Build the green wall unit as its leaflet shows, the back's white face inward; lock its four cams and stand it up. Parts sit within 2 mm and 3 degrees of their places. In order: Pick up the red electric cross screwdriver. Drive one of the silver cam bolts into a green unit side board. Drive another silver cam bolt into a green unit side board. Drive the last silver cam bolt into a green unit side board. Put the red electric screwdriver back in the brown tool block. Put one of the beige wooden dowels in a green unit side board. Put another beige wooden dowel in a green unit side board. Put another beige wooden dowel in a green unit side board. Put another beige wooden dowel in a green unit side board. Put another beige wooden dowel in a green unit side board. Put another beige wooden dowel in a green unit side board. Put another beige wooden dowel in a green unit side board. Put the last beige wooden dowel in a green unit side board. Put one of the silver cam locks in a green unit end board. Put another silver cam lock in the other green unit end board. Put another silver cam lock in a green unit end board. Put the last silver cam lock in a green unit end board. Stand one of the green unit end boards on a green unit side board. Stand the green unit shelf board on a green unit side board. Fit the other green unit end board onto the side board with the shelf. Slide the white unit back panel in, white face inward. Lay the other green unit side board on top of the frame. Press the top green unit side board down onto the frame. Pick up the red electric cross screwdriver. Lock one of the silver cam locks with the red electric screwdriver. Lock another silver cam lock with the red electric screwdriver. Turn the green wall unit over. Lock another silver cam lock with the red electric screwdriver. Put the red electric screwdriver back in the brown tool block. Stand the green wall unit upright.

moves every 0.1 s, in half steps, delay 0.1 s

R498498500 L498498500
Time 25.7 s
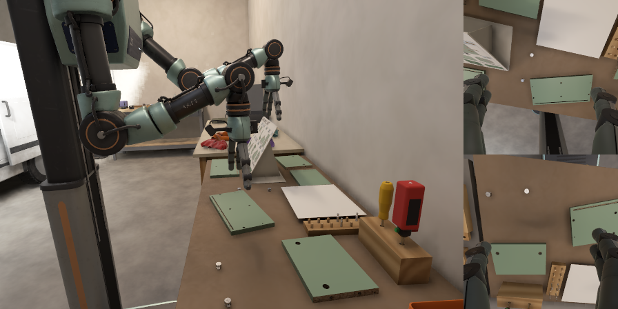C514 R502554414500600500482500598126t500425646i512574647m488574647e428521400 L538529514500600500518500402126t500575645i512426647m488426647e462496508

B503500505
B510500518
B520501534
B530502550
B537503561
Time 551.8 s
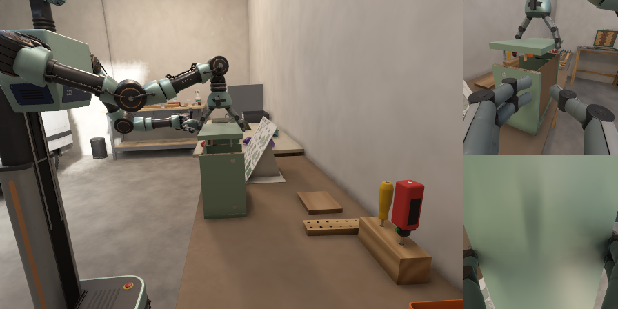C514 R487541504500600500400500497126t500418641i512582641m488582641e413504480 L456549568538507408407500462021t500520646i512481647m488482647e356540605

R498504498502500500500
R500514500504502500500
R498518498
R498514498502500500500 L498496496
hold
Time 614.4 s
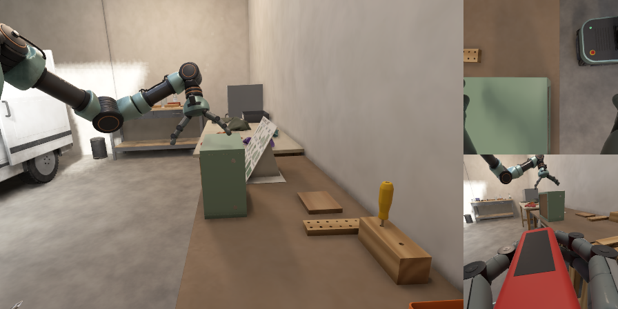C514 R413571299524500597597500476036t500472644i512523646m488526646e343515242 L473542475514591461401515500126t500595631i512405633m488405634e392519480

L550490594535492505500
L548484594537492511500
L539478583538494517500
L528476566534496521500
L516492543526498518500
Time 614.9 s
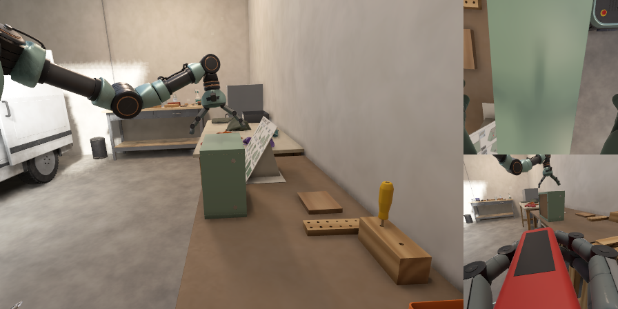C514 R413571299524500597597500476036t500472644i512523646m488526646e343515242 L485539499507599490400507497126t500595631i512405633m488405634e411507473

L508510523517500511500
L501514510
hold
hold
hold
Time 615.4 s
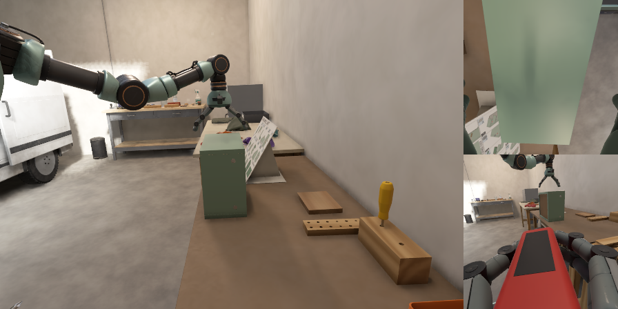C514 R413571299524500597597500476036t500472644i512523646m488526646e343515242 L487540504500600500400500497126t500595631i512405633m488405633e418501469

hold
L498498500
L498504502
L500518502
L500526502
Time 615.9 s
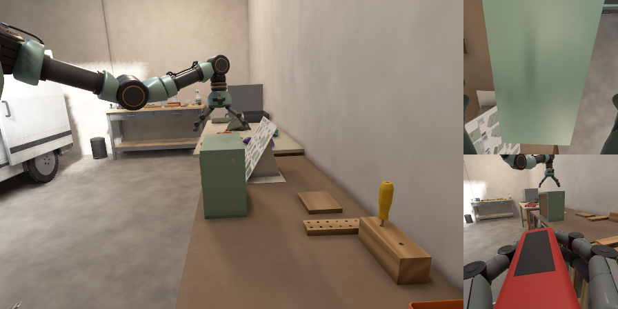C514 R413571299524500597597500476036t500472644i512523646m488526646e343515242 L487541504500600500400500497126t500595631i512405633m488405633e418501469

L500526504
L500526504
L498526502
L496528500
L496526500
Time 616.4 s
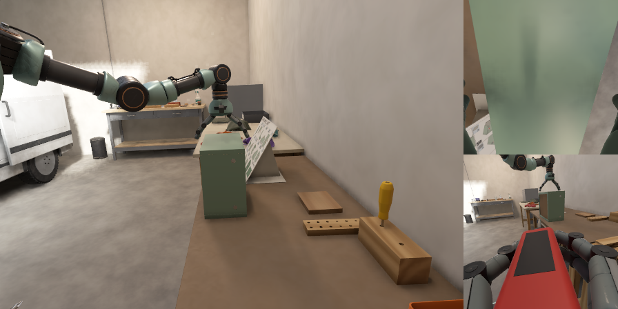C514 R413571299524500597597500476036t500472644i512523646m488526646e343515242 L488549505500600500400500497126t500595631i512405633m488405633e418502468

L498518498
L498508500
hold
hold
Lt500493506i500508505m500507504
Lt500489509i500512508m500511507
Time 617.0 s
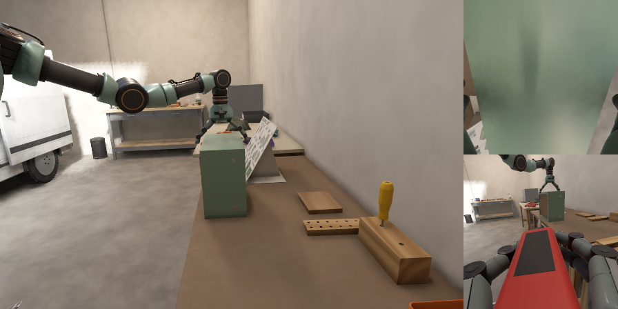C514 R413571299524500597597500476036t500472644i512523646m488526646e343515242 L488553505500600500400500497126t500595631i512405633m488405634e418503468

hold
Lt500488508i500512507m500511507
Lt500487507i500512507m500513508
Lt500499500i500499500m500512506
Lt500488505i500508504m500508503
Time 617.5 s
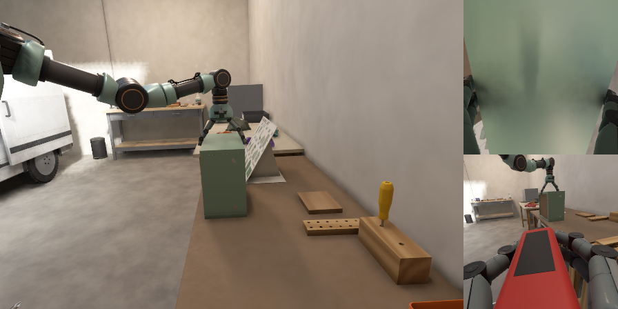C514 R413571299524500597597500476036t500472644i512523646m488526646e343515242 L488552505500600500400500497126t500584640i512417641m488417641e418503468

Lt500475509i500519507m500517506
Lt500462511i500529509m500525508
Li500528508
Lt500463510i500529508m500527508
hold
hold
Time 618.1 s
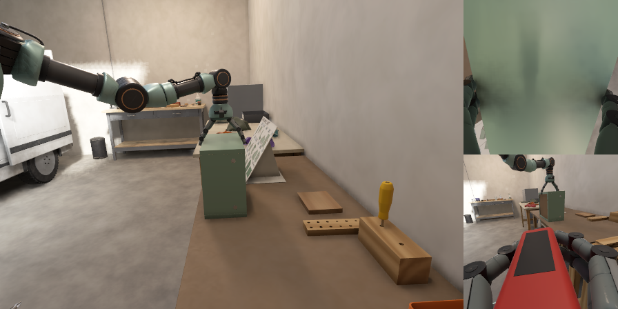C514 R413571299524500597597500476036t500472644i512523646m488526646e343515242 L488552505500600500400500497126t500582641i512418642m488418642e418503468

hold
L498502500500488500500
L498502500500478498500
L498502500500468498500
L498500500500460498500
L498502502500454498500
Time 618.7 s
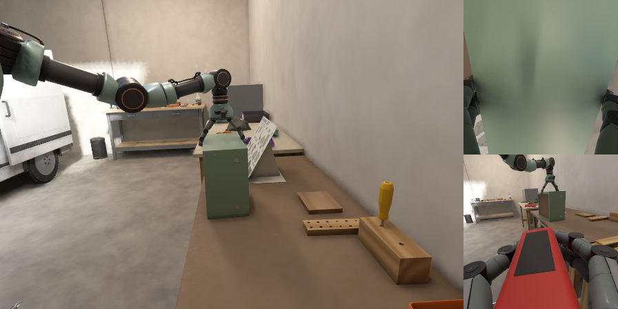C514 R413571299524500597597500476036t500472644i512523646m488526646e343515242 L488552505499600500401499486126t500582641i512419642m488418642e418503468

L498502502502454500500
L498500502502454500500
L498502500500454498500
L498502502500452498500
L498500502500454498500
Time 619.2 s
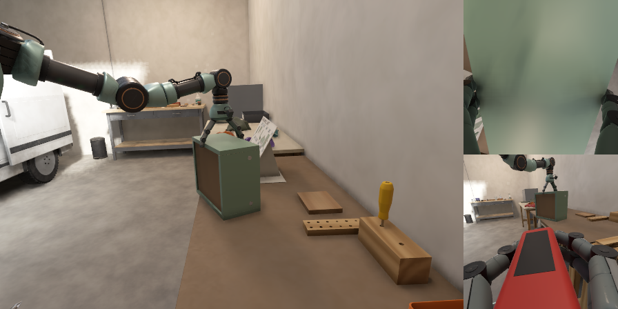C514 R413571299524500597597500476036t500472644i512523646m488526646e343515242 L488552505499600500412499453126t500582641i512419642m488418642e418503468

L498502502500454498500
L498502502502454498500
L498500502502456500500
L498500500500456500500
L498502500500454498500
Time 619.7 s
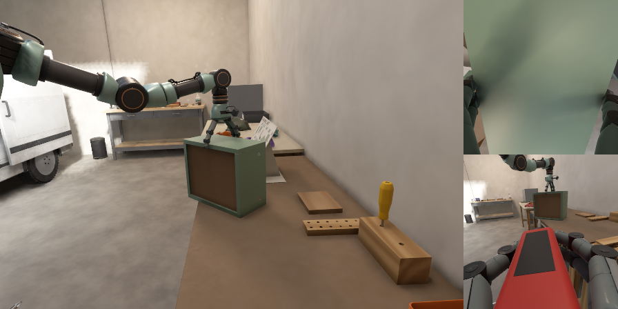C514 R413571299524500597597500476036t500472644i512523646m488526646e343515242 L488552505499600500434499425126t500582641i512419642m488419642e418503468

L498502500502454498500
L496500502502456500500
L498500502502456500500
L500502502502454500500
L500502500502454498500
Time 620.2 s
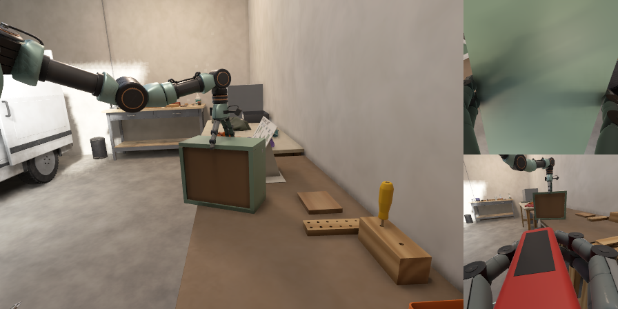C514 R413571299524500597597500476036t500472644i512523646m488526646e343515242 L488552505499600500464499407126t500582641i512419642m488419642e418503468

L498500500502456498500
L496500502502456500500
L498502502502456500500
L498502500502456500500
L498500500502456500500
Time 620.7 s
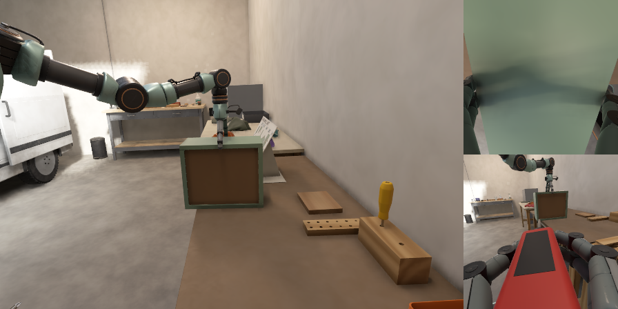C514 R413571299524500597597500476036t500472644i512523646m488526646e343515242 L488552505500600499499499400126t500582641i512419642m488419642e418503468

L498500500502456500500
L500502502502456500500
L498502502502454500500
L498500502502454500500
L498500502502456500500
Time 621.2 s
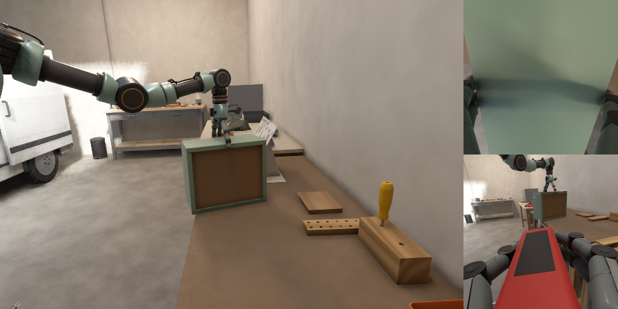C514 R413571299524500597597500476036t500472644i512523646m488526646e343515242 L488552505500600499534499406126t500582641i512419642m488419642e418503468

L498502500502456500500
L498502500502454500500
L496500500500454502500
L496502502500456502500
L496502502502456500500
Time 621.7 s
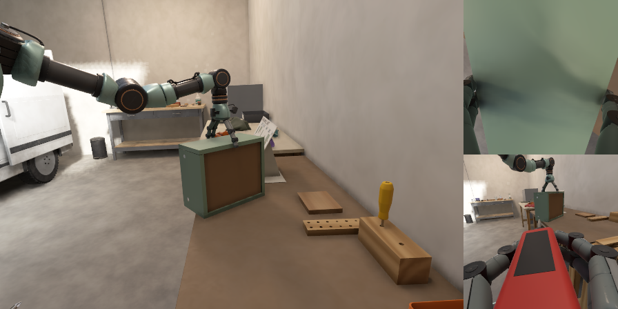C514 R413571299524500597597500476036t500472644i512523646m488526646e343515242 L488552505500600499565499424126t500582641i512419642m488419642e418503468

L498500502502456500500
L496502500500454502500
L498502500500454502500
L498500500500454502500
L496500500502454500500
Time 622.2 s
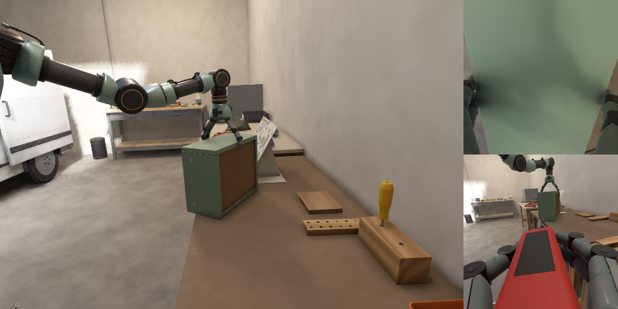C514 R413571299524500597597500476036t500472644i512523646m488526646e343515242 L488552505500600499587499451126t500582641i512419642m488419642e418504468

L496502502502454500500
L496502502500456502500
L498502502500456502500i500529509m500526508
L498502500500456502500
L496500500500462502500
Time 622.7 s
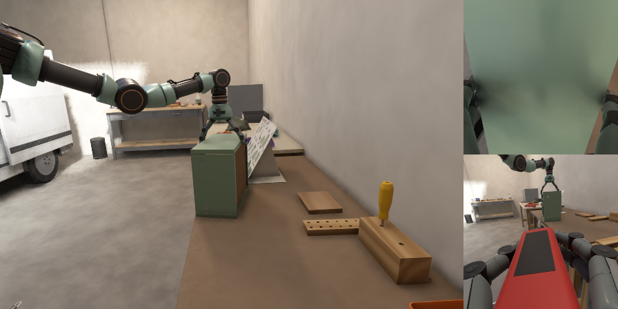C514 R413571299524500597597500476036t500472644i512523646m488526646e343515242 L488552505501600500599499484126t500582641i512419642m488419642e418504468

L496502500500472500500
L496502502500482500500
hold
hold
Lt500473509i500522508m500519507
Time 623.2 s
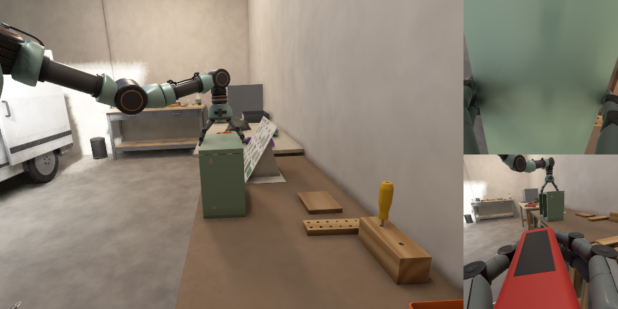C514 R413571299524500597597500476036t500472644i512523646m488526646e343515242 L488552505501600500600499502126t500582641i512419642m488418641e417504468

Lt500491504i500507503m500506503
Lt500501500i500499500m500499500
Lt500502499i500498499m500498499
Lt500502498i500497498m500497498
Lt500503498i500496497m500496497
Lt500510491i500489492m500489492
Lt500510492i500491494m500490493
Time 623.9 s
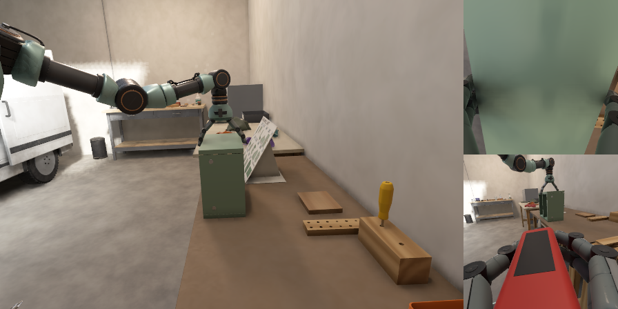C514 R413571299524500597597500476036t500472644i512523646m488526646e343515242 L488553505500600500600500504126t500586639i512415640m488414639e417504468

Lt500506495i500495496m500495496
hold
Lt500499501m500501501
hold
L496492500
L496470500i500499500
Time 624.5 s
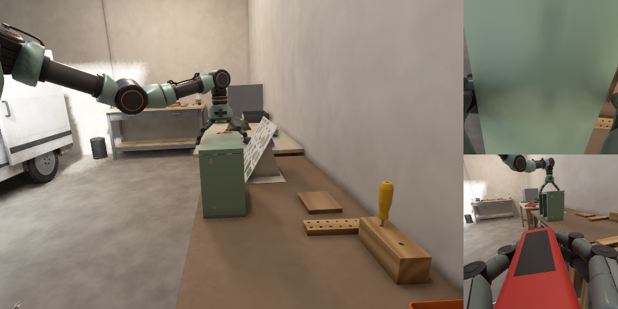C514 R413571299524500597597500476036t500472644i512523646m488526646e343515242 L488553505500600500600500505126t500594633i512408634m488407634e417504468

L498446500t500497503i500504503m500504502
L498428498t500489509i500512509m500511508
L498420498t500488508i500512508
L496428500t500486509i500512508m500512508
L496442500t500486506i500513506m500514507
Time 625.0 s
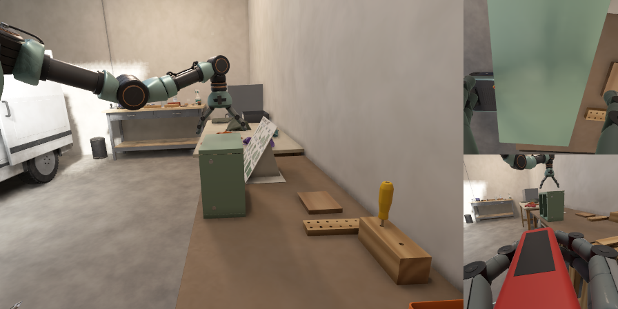C514 R413571299524500597597500476036t500472644i512523646m488526646e343515242 L488539505501600500600499505126t500586639i512416641m488414640e419500469

L496468500i500512504m500514505
L498488500t500492502i500511503m500512503
Li500511501m500511501
Lt500498500i500513500m500512500
Lt500496500i500512500m500512500
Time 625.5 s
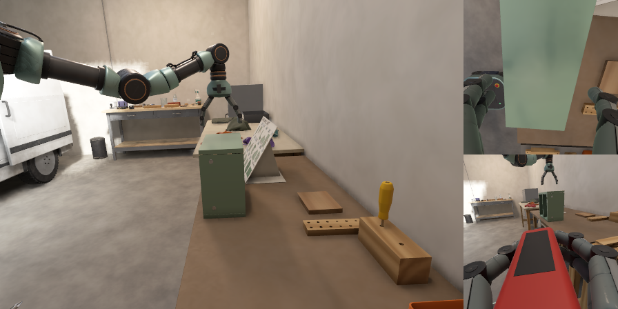C514 R413571299524500597597500476036t500472644i512523646m488526646e343515242 L488531505500600500600499505122t500571645i512432647m488433647e420497469

Lt500490500i500511500m500511500
Lt500489500i500512500m500512500
L498498498t500490500i500512500m500512500
Lt500492500i500512500m500512500
Lt500492500i500512500m500512500
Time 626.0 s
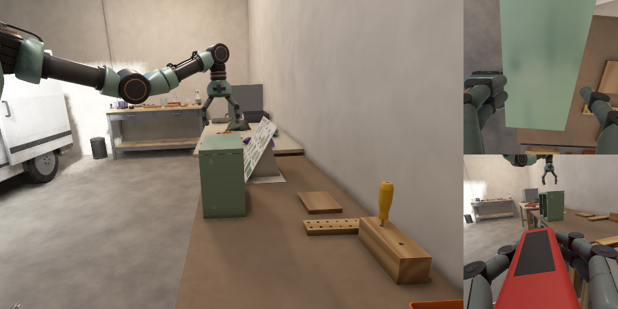C514 R413571299524500597597500476036t500472644i512523646m488526646e343515242 L488531505501600500600499505092t500560646i512451647m488450647e420497469

L496498500t500491500i500512500m500512500
Lt500490500i500512500m500512500
Lt500490500i500512500m500512500
Lt500490500i500512500m500512500
Lt500490500i500512500m500512500
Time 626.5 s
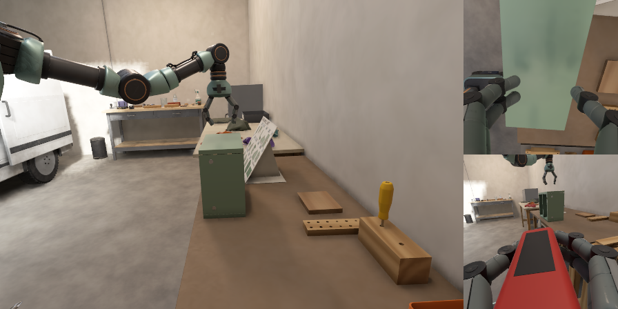C514 R413571299524500597597500476036t500472644i512523646m488526646e343515242 L488531505501600500600499505063t500547646i512467647m488467647e420497469

Lt500489500i500510500m500511500
Lt500488500i500505500m500505500 B503505500
Lt500488500i500504500m500504500 B508515500
Lt500487500 B514526500
Lt500497499i500503499m500503499 B519535501
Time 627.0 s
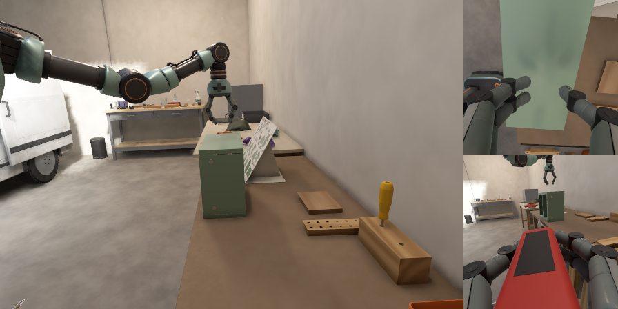C514 R414572300524499597597500476036t500472644i512523646m488526646e344515244 L488530506501600501600499505034t500531646i512480647m488480647e421497472

Lt500488496i500511497m500511497 B525544501
Lt500497500i500501500m500501500 B528550501
Lt500488497i500507498m500507498 B530555501
Lt500501502i500495502m500495502 B532558501
Lt500501501i500496501m500496501 B532558501
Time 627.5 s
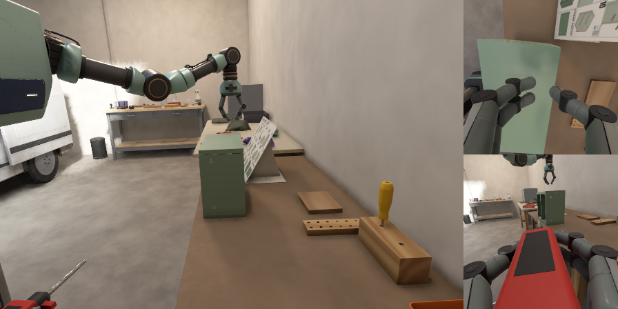C514 R426571326524500597597500476036t500472644i512523646m488526646e356515269 L500531532500600500600500505017t500519644i512486646m488485646e432497497

B531556501
Rt500531487i500473489m500477492 B529553501
B526548501
B522541501
B517532501
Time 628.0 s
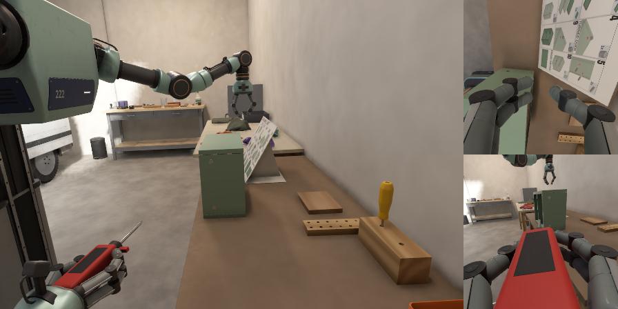C514 R440571357524500597597500476036t500472644i512523646m488526646e370515299 L513532564500600500600500505021t500520645i512482647m488482647e445497527

B512521501
B507511500
hold
hold
hold
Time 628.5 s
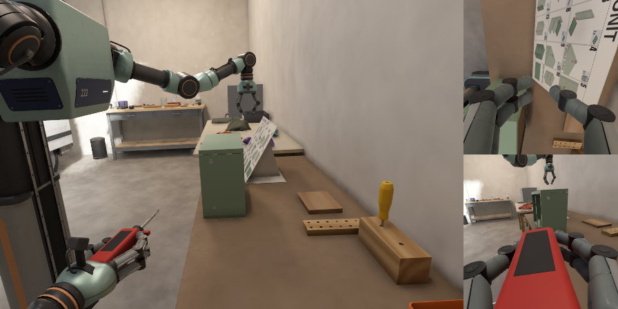C514 R445571368523500597597500477036t500472644i512523646m488526646e375515310 L517532575500600500600500505021t500520645i512482647m488482647e450497538

hold
hold
hold
hold
hold
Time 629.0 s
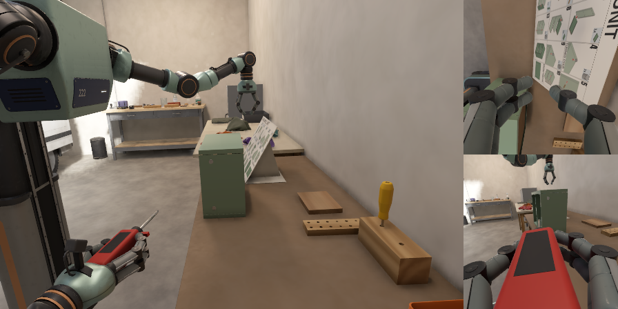C514 R445571368523500597597500477036t500472644i512523646m488526646e375515310 L517532574500600500600500505021t500520645i512482647m488482647e450497538

hold
hold
R505496510500498500500 L498500496498508494500
R514494521 L498502494497518490500
R523490536500496498500 L495504490495526486500
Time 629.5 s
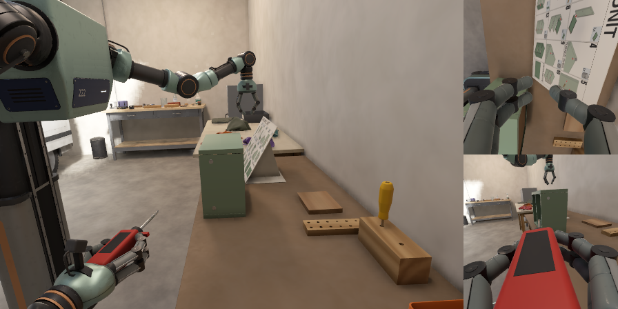C514 R445571368523500597597500477036t500472644i512523646m488526646e375515310 L517531573502600500600498503021t500520645i512482647m488482647e449498538

R528488546500494498500 L495504488495532482500
R536488555500492500500 L495504486495532482500
R543486565500490500500 L493504485495532482500
R548484571498490500500 L492502481495534482500
R546484573498490500500 L490502481495534482500
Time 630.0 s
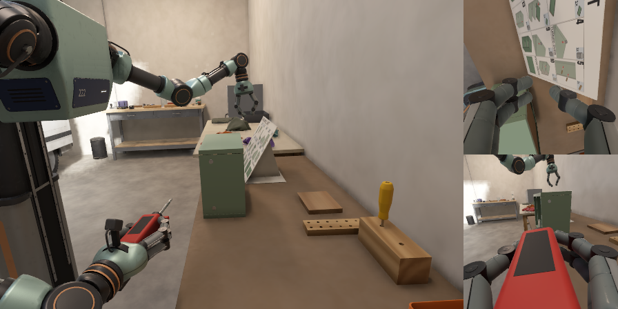C514 R454569381517499599599500483036t500472644i512523646m488526646e377526318 L517533570516599493596483476021t500520645i512482647m488482647e441505543

R546482573498490500500 L489502481495532482500
R548482573498492500500 L488502481497532482500
R548482573496492498500 L488500479497534482500
R548482573496492498500 L486500477494534480500
R546482571496492500500 L486500479494532480500
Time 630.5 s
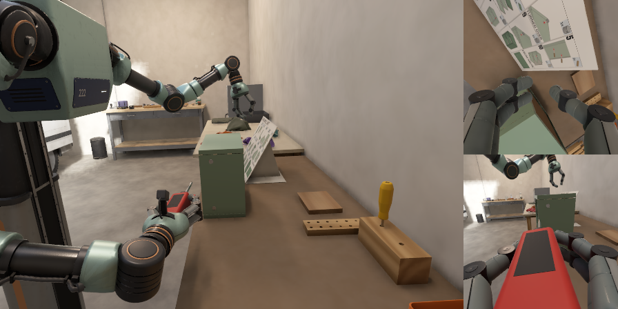C514 R467565401508500600600499492036t500472644i512523646m488526646e387541334 L515534564527595483580468450021t500520645i512482647m488482647e431511548

R546482571496492500500 L484500479497532482500
R543482569496492500500 L484500477497532482500
R541482565496492500500 L484500475497534482500
R528486556 L486498475496532480500
R516490551498498500500 L484498475496532480500
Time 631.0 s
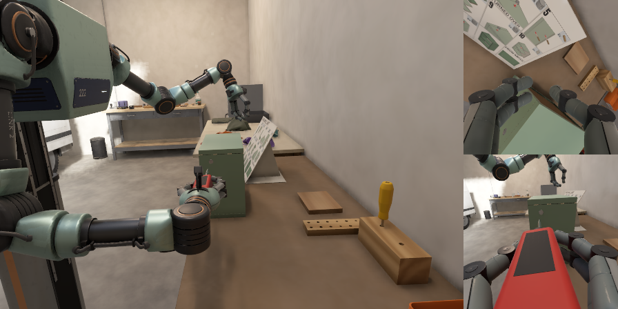C514 R479561419500503600600500500036t500472644i512523646m488526646e400550354 L512534558536589470555454430021t500520645i512482647m488482647e421512553

R505496540 L482498475498532480500
R498496528 L482498473498534480500
R497498514 L484498471496534480500
L484498473496532478500
L484498473498532478500
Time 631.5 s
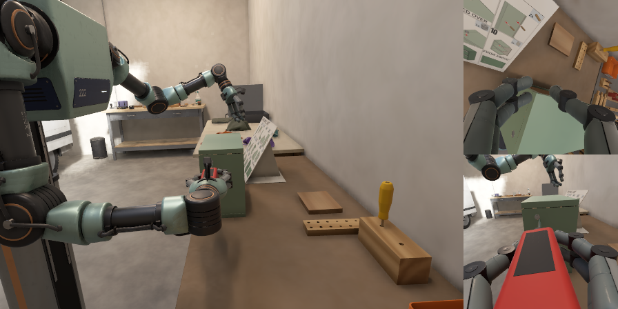C514 R482560429499504600600500501036t500472644i512523646m488526646e403552364 L508534552540581457523445419021t500520645i512482647m488482647e412512557

L482498473498532480500
L482498471498530480500
L482498473496530478500
L482500473496530478500
L480500473498530478500
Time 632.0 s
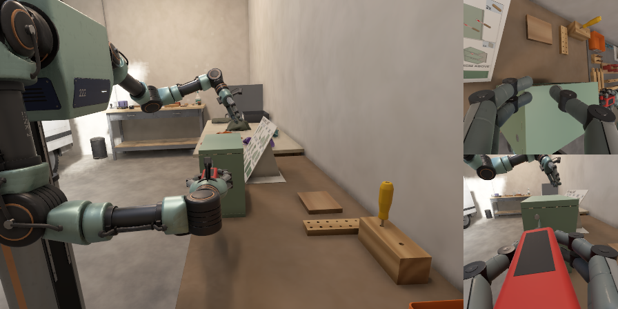C514 R482560429499504600600500501036t500472644i512523646m488526646e403552364 L504534544540572443488442419021t500520645i512482647m488482647e405511560

L480498471498530478500
L480498471498530476500
L480498471498530476500
L480498471498530476500
L480498469496530476500
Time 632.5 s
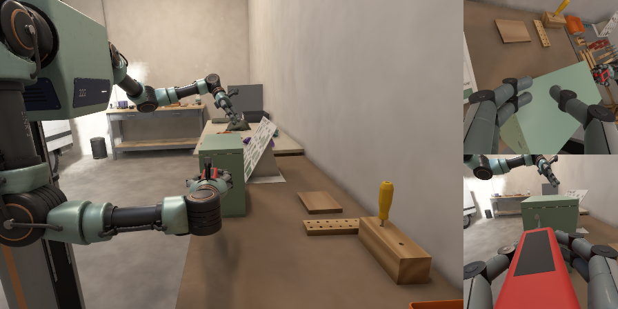C514 R482560429499504600600500501036t500472644i512523646m488526646e403552364 L500534537537562431455447428021t500520645i512482647m488482647e401511561

L480498471496528476500
L480500471498528476500
L478498472498528474500
L478498470498528474500
L478500470498528474500
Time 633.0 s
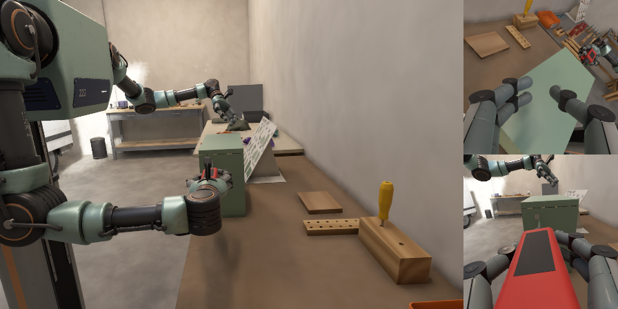C514 R482560429499504600600500501036t500472644i512523646m488526646e403552364 L494534530530553421427459445021t500520645i512482647m488482647e399513560

L478500470496528474500
L478498472496528474500
L478498472498526476500
L478498472498526474500
L478498472498528472500
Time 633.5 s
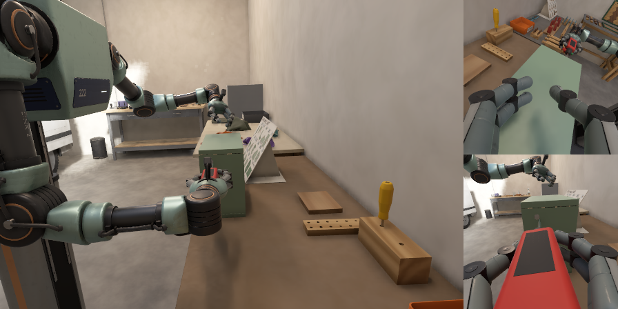C514 R482560429499504600600500501036t500472644i512523646m488526646e403552364 L489535523521544413408477467021t500520645i512482647m488482647e399516558

L478498472496526474500
L480502473496524476500
L482510477498520480500
L489522485499514488500
L496530494
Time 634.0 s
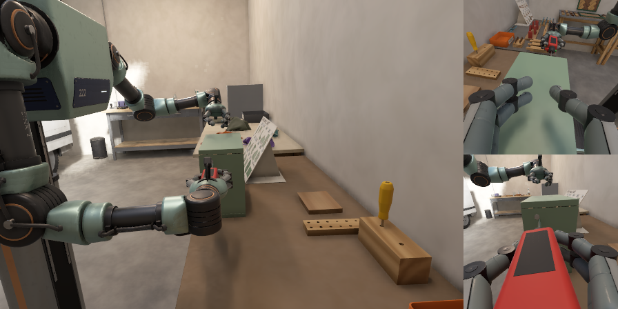C514 R482560429499504600600500501036t500472644i512523646m488526646e403552364 L484536516510538408401499489021t500520645i512482647m488482647e400520555

L498522498
hold
hold
hold
hold
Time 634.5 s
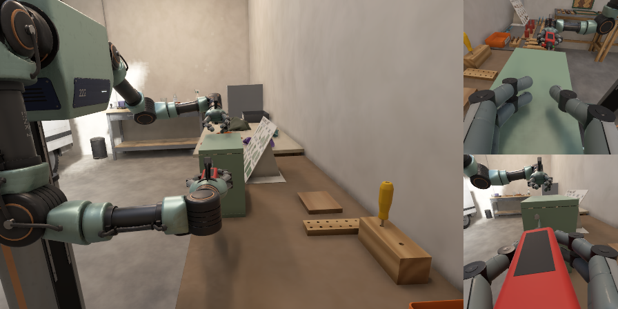C514 R482560429499504600600500501036t500472644i512523646m488526646e403552364 L483540515508537408400500491021t500520645i512482647m488482647e401523553

hold
R498498496
hold
R498496496
L498498498500500498500
hold
R498498500 L498500498
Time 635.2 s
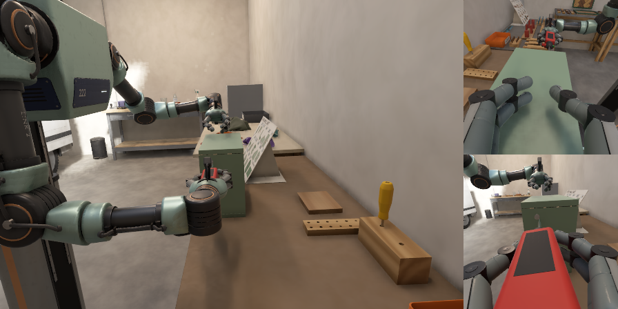C514 R482560429499504600600500501036t500472644i512523646m488526646e403552364 L483540515508537408400500491021t500520645i512482647m488482647e401523553

R494498506 L498510496
R491496515 L495522492
R489494519 L496528494
R489494517 L498526496
R493496509 L498522496
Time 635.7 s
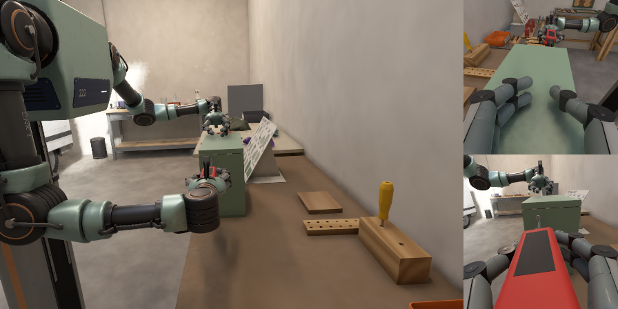C514 R481560432499504600600500501036t500472644i512523646m488526646e402552366 L483545515508537408400501491021t500520645i512482647m488482647e400525551

L496524498
Lm500499501
hold
Lm500499502
hold
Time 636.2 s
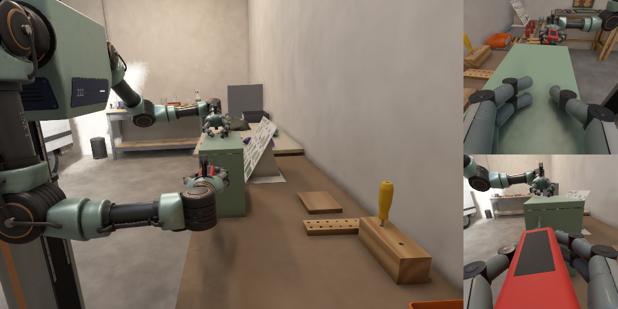C514 R480560433499504600600500501036t500472644i512523646m488526646e402552368 L483546514509536407400503491021t500520645i512482647m488482645e401526550

Lm500498503
R500498502
R502498504 Lm500497503
R503498508 Lm500497503
R503498510
R501500512
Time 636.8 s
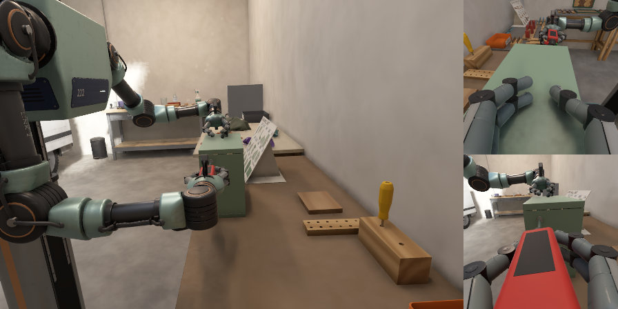C514 R480560434499504600600500501036t500472644i512523646m488526646e402552368 L483545515509536407400504491021t500520645i512482647m488482646e401526550

R501500510 Lm500496503
hold
hold
L496524498m500495504
L496524498503500508500
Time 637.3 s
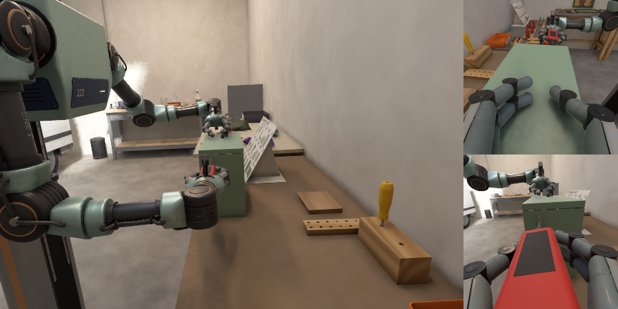C514 R480560434499504600600500501036t500472644i512523646m488526646e402552370 L483545515509536407400504491021t500520645i512482647m488483646e401526550

hold
Lm500494503
R501498508 Lm500494503
R501498508
R501498512 Lm500494503
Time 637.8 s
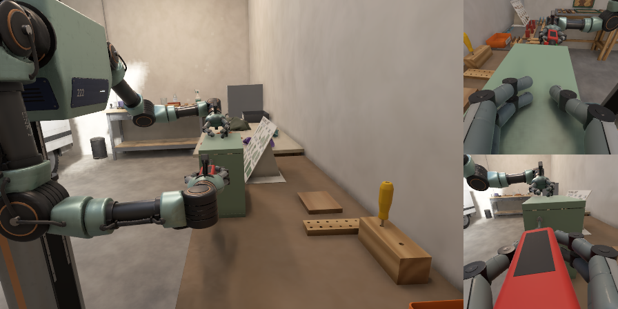C514 R480560435499504600600500501036t500472644i512523646m488526646e402552370 L483545515509536407400503491021t500520645i512482647m488482646e401526550

R501498514 Lm500493503
R501498516
hold
R501498516
R501498518 Lm500492504
